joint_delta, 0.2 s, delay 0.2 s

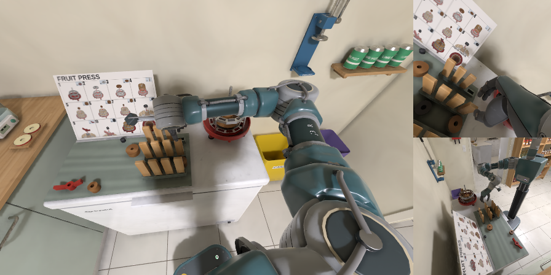R joints 80 44 -85 121 46 -96 93, 517 -109 166, 0 -1 -100, 94 -35 0, 28, tips 15 25 124, 23 68 126, 6 68 125, -10 40 66, -21 39 60. Torso joints 748. Base. Camera 123 -37 614, 56 -29 -77, -45 -89 0

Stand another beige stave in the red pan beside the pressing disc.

R489499495496485509506501t500500500m500500500r500500500l500500500 B500500500
